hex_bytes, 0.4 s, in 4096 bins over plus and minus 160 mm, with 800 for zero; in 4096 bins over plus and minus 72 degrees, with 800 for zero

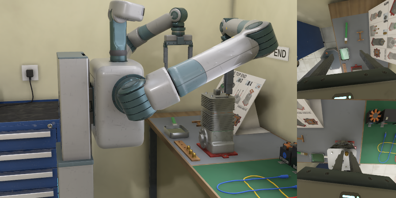R 327 309 1635, 0 100 1, 10 1 -100, 22. L 144 264 1970, 0 100 0, 98 0 22, 108. Base. Camera 1428, 0 21 98, 100 0 0

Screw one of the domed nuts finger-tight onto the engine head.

8038067FB8067F826FD3D80080080080080080028F800800800
